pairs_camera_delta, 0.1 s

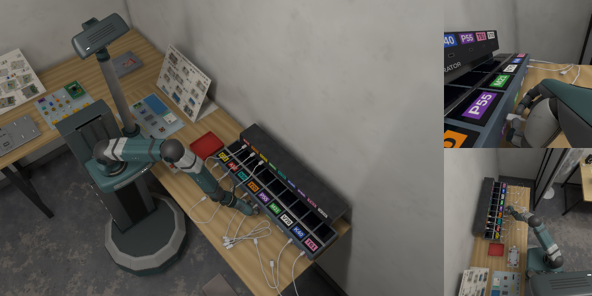R 169 298 1827, 59 8 81, 57 67 -48, 2, tips 17 34 106, 19 57 108, 6 46 62. Base. Camera 1703, -3 -57 -82

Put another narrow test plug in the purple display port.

position x=+2 y=-1 z=+1 rotation rx=+0.0 ry=-0.3 rz=-0.4 grip=-2 thumb thumb_x=+3 thumb_y=+17 thumb_z=-10 index index_x=+3 index_y=-16 index_z=-11 middle middle_x=+0 middle_y=+0 middle_z=+0 | base forward=+0 left=+0 turn_left=+0.0
